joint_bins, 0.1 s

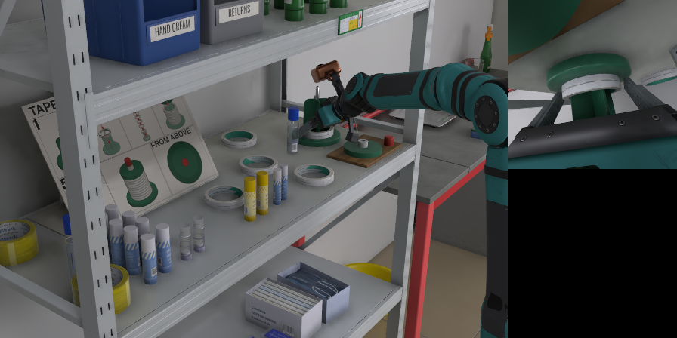R joints 45 6 101 32 27 -41, 671 -540 32, 68 -35 -64, 45 89 0, 110. Base. Camera 70 1198 715, 38 -83 -40, -91 -41 0

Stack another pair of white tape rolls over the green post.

128 127 127 126 130 130 255 128 128 128
